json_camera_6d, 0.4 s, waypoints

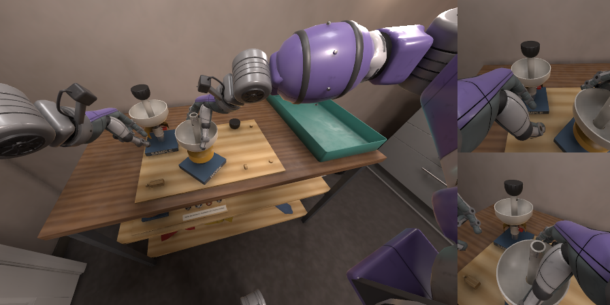R -93 -60 438, -41 75 53, -41 -67 63, 96, tips 16 -20 119, 21 113 120, 4 113 122, -12 109 121. L -222 -38 398, 46 39 80, 49 64 -59, 16, tips 15 -25 124, 15 -69 126, 7 -44 74, -10 -40 66. Base. Head -24 47. Camera 447, 0 -68 -73
{"right": {"position": [-0.093, -0.060, 0.438], "rotation": [-0.818, -0.042, -0.574, -0.406, -0.665, 0.627], "gripper": 0.096, "thumb": [0.016, -0.020, 0.119], "index": [0.021, 0.113, 0.120], "middle": [0.004, 0.113, 0.122], "ring": [-0.012, 0.109, 0.121]}, "left": {"position": [-0.222, -0.038, 0.398], "rotation": [0.741, -0.663, -0.105, 0.490, 0.641, -0.591], "gripper": 0.016, "thumb": [0.015, -0.025, 0.124], "index": [0.015, -0.069, 0.126], "middle": [0.007, -0.044, 0.074], "ring": [-0.010, -0.040, 0.066]}, "base": [0.000, 0.000, 0.000], "head": [-0.413, 0.820]}

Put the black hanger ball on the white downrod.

{"right": {"position": [-0.082, -0.071, 0.433], "rotation": [-0.821, -0.049, -0.569, -0.399, -0.664, 0.632], "gripper": 0.096, "thumb": [0.016, -0.031, 0.112], "index": [0.022, 0.124, 0.112], "middle": [0.004, 0.124, 0.113], "ring": [-0.013, 0.123, 0.112]}, "left": {"position": [-0.222, -0.038, 0.398], "rotation": [0.741, -0.663, -0.105, 0.490, 0.641, -0.591], "gripper": 0.016, "thumb": [0.015, -0.025, 0.124], "index": [0.015, -0.068, 0.126], "middle": [0.007, -0.044, 0.073], "ring": [-0.010, -0.041, 0.065]}, "base": [0.000, 0.000, 0.000], "head": [-0.412, 0.820]}
